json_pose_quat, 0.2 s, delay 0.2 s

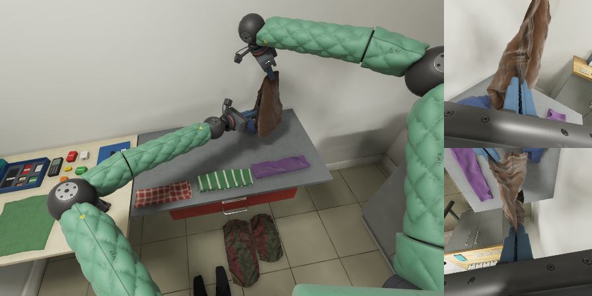R 860 -225 1146, -2 -41 -91, 100 -6 1, 2. L 842 -146 999, 34 -92 -19, -94 -35 0, 2. Base. Camera 145 148 1645, 64 -13 -75, -28 -96 -7
{"right": {"position": [0.860, -0.225, 1.146], "rotation": [0.146, 0.713, 0.669, -0.151], "gripper": 0.002}, "left": {"position": [0.842, -0.146, 0.999], "rotation": [0.363, 0.633, -0.441, 0.523], "gripper": 0.002}, "base": [0.000, 0.000, 0.000]}

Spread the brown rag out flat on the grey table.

{"right": {"position": [0.858, -0.205, 1.144], "rotation": [0.126, 0.720, 0.670, -0.130], "gripper": 0.000}, "left": {"position": [0.847, -0.118, 1.000], "rotation": [0.413, 0.585, -0.509, 0.478], "gripper": 0.000}}
